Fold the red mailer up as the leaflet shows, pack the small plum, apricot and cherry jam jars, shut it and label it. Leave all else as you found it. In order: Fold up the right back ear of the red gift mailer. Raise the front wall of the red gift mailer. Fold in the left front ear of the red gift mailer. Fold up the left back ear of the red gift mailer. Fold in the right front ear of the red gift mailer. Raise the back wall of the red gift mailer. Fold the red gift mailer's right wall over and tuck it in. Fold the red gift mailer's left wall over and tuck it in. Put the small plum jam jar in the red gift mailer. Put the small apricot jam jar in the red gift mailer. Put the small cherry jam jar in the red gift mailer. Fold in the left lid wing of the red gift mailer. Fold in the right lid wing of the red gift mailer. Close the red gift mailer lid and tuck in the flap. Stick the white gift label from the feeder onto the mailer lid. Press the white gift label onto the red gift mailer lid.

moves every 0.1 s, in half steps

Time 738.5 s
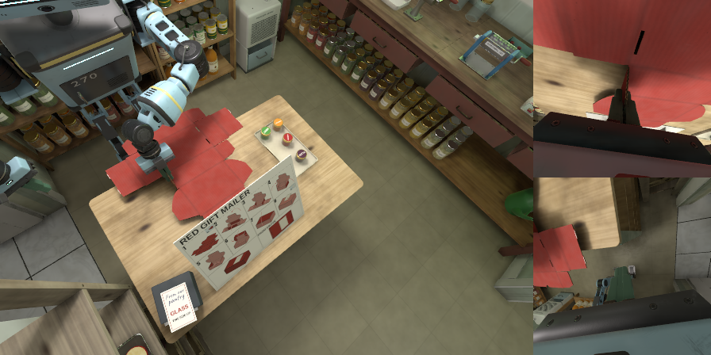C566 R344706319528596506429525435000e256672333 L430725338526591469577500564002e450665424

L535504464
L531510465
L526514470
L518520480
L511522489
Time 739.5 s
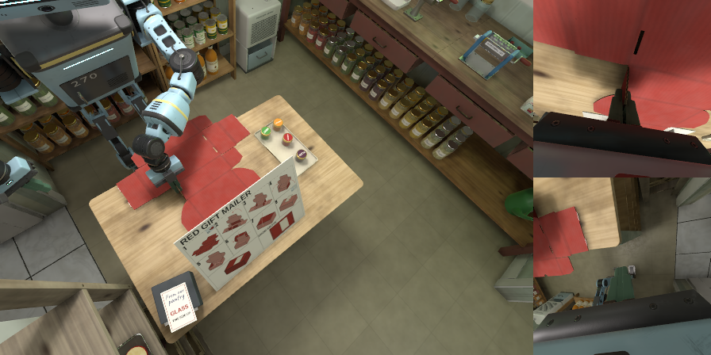C566 R344706319528596506429525435000e256672333 L437730330526591469577500564003e446670420

L498490501500502500519
L491464510
R504500500 L481438527502502499500e516456517
R524506510502500499500e518494490 L475436556508518499500e531446533
R549512519506500498500 L475452580515536500495
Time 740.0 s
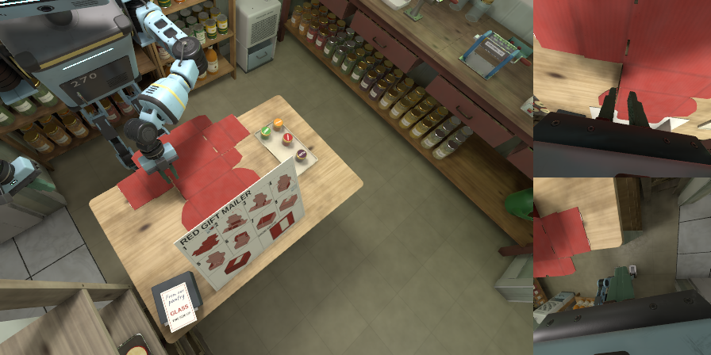C566 R347707320529595508429527435000e257672332 L433718338524592469583497556021e450662424

R574516528507500497500 L478472598522548500500
R589522532508500499500 L477486607525558498496
R594522534507498497500 L479490611527562497500
R594522534509500496500 L478490613527562497497
R593522535509500496500e580508480 L471494607525562498500
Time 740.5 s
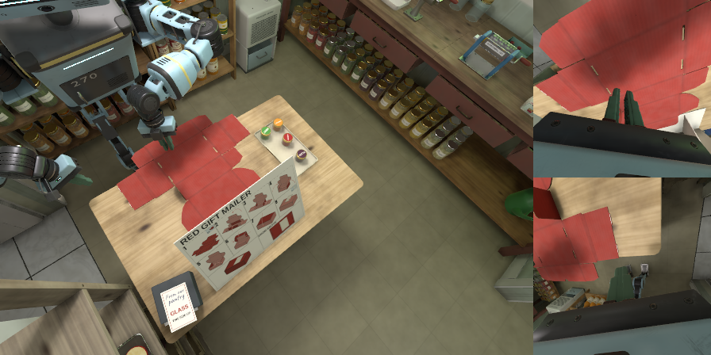C566 R372712329531594516430534437000e277675324 L427713368513597481599487503010e463657441

R592522533509500496500 L462498596524564501500
R594520533509500496500 L448508578523564503500
R594522534509500496500 L433520563521564504496
R592522533509500496500 L425524553518566506500
R592522533509500496500 L422522547516564506495e488510477
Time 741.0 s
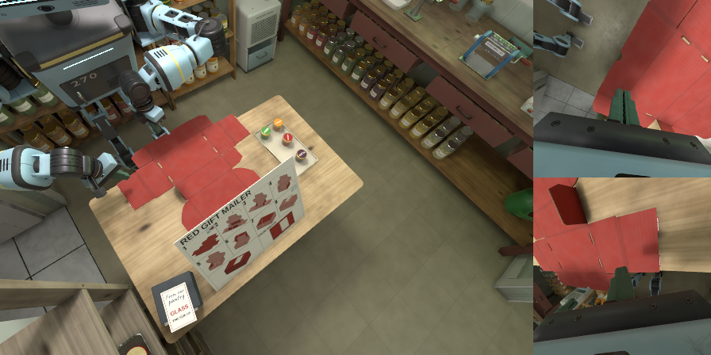C566 R398718338533591524431541440000e301678321 L411717387503600493582494444000e465658444

R593520535507500497500e586510510 L431520542514554507500e487508473
R592520533507500497500e582510514 L447518533510542504500
R579518528507500495500e572512516 L471510519508524503500
R561514522505500496500 L492502506503508501500
R532506510504500498500
